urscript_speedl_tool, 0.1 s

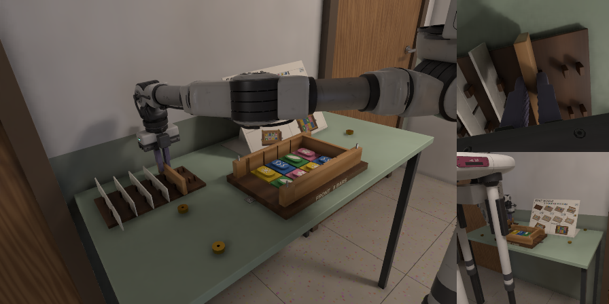R -224 391 741, 0 100 1, 80 0 60, 11. Base. Camera 445, -3 44 90, 100 7 0

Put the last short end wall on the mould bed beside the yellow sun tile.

speedl(in_tool([0.000, 0.000, -0.082, 0.00, 0.00, 0.00]), a=5)
rq_move(255)
set_base([0.000, 0.000, 0.00])
